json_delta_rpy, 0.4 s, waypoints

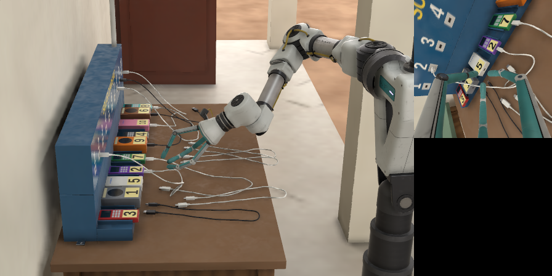R 619 -325 129, 80 -5 -60, -60 5 -80, 27, tips 0 -20 199, 18 10 200, -17 10 199. Base. Camera 652 1595 1052, -7 -91 -40, -100 8 0

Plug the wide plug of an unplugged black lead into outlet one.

{"arm": {"position": {"x": 3.0, "y": 91.6, "z": -42.3}, "rotation": {"roll": -0.6, "pitch": 0.1, "yaw": -1.4}, "thumb": {"thumb_x": 0.0, "thumb_y": -0.1, "thumb_z": 0.0}, "index": {"index_x": 0.4, "index_y": -0.1, "index_z": 0.1}, "middle": {"middle_x": -0.2, "middle_y": 0.2, "middle_z": 0.1}}, "base": {"forward": 0.0, "left": -0.1, "turn_left": 0.0}}
